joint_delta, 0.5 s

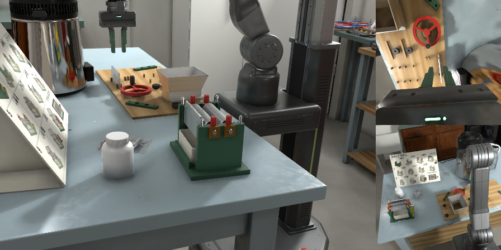R joints 10 28 84 0 68 -99, 516 -142 974, 0 0 -100, 100 -1 0, 24. Torso joints 398. Base. Camera 823 1241 1256, -35 -86 -36, -93 37 3

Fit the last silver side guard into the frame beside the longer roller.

R552554504497439441500 B500500500
